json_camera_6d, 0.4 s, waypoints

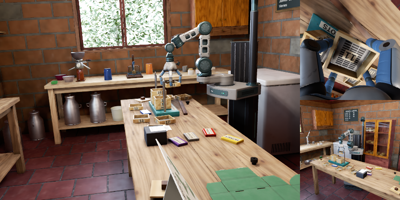R 159 -135 2085, 5 97 22, -4 23 -97, 115, tips 0 -67 157, 67 0 158, 0 67 158, -67 0 158. Base. Camera 567, -5 -97 -22
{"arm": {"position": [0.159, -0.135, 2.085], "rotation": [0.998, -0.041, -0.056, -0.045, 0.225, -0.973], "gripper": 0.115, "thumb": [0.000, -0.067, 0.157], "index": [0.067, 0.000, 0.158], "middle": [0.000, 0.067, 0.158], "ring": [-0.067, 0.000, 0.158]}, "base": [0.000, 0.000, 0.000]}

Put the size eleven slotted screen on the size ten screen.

{"arm": {"position": [0.159, -0.135, 2.086], "rotation": [0.998, -0.040, -0.055, -0.045, 0.225, -0.973], "gripper": 0.101, "thumb": [0.000, -0.052, 0.157], "index": [0.043, 0.000, 0.157], "middle": [0.000, 0.042, 0.157], "ring": [-0.042, 0.000, 0.157]}, "base": [0.063, -0.006, -0.185]}
